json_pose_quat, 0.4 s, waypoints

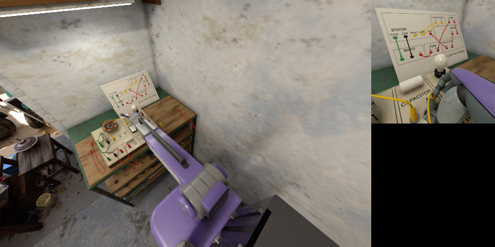R 811 -4 923, 47 40 -79, 64 -77 0, 0, tips 21 36 105, 20 55 102, 7 32 71, -8 28 65, -17 31 57. Base. Head -42 50. Camera 13 119 1673, 48 -43 -76, -67 -74 0
{"arm": {"position": [0.811, -0.004, 0.923], "rotation": [0.113, -0.889, -0.322, -0.305], "gripper": 0.000, "thumb": [0.021, 0.036, 0.105], "index": [0.020, 0.055, 0.102], "middle": [0.007, 0.032, 0.071], "ring": [-0.008, 0.028, 0.065], "little": [-0.017, 0.031, 0.057]}, "base": [0.000, 0.000, 0.000], "head": [-0.734, 0.866]}

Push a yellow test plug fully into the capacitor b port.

{"arm": {"position": [0.811, -0.004, 0.927], "thumb": [0.019, 0.041, 0.102], "middle": [0.007, 0.034, 0.080], "ring": [-0.009, 0.028, 0.068], "little": [-0.017, 0.031, 0.062]}, "base": [0.000, 0.000, -0.001]}
